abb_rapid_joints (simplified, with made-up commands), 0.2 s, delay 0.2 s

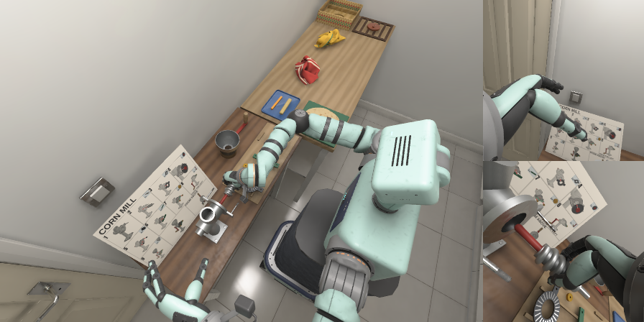R joints 92 16 -71 91 89 -115 128, 472 99 169, 0 -3 -100, 100 0 0, 32, tips 13 13 105, 18 58 105, 4 59 106. L joints -13 87 72 114 116 -81 100, 370 418 515, 61 -61 -50, -77 -60 -22, 81, tips 13 10 103, 18 -89 104, 3 -89 105. Torso joints 295. Base. Camera 244 391 982, 27 -43 -86, -85 -53 0
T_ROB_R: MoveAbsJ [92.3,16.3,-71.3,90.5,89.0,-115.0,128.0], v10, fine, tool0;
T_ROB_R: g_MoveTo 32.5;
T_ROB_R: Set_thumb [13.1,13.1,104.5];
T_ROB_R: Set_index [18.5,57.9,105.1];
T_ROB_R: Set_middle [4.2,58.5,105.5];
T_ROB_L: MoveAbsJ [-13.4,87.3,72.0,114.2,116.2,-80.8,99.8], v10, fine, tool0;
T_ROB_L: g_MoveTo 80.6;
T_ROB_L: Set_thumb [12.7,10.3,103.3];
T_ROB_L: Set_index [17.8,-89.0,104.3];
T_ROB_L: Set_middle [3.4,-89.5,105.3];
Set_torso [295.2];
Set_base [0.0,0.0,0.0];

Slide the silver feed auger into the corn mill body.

T_ROB_R: MoveAbsJ [95.8,8.7,-71.6,80.5,90.2,-115.8,127.6], v200, fine, tool0;
T_ROB_R: g_MoveTo 17.5;
T_ROB_R: Set_thumb [18.8,62.5,80.3];
T_ROB_R: Set_index [17.0,25.3,88.9];
T_ROB_R: Set_middle [4.2,38.8,97.0];
T_ROB_L: MoveAbsJ [-13.4,87.3,72.1,114.3,116.2,-80.9,99.9], v10, fine, tool0;
Set_base [-0.1,0.0,0.0];
